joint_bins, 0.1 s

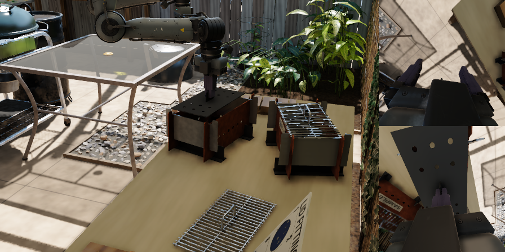R joints -1 9 12 92 70 -99 61, 355 -446 196, 0 0 -100, -61 80 0, 3. L joints 7 -2 -18 99 0 -107 18, 449 111 276, 0 0 -100, 0 -100 0, 94. Torso joints 678. Base. Camera -159 -1671 661, 31 86 -40, 94 -34 0

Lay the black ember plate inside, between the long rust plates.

133 123 129 122 128 135 129 1 128 128 128 128 128 128 128 255 128 128 128 128
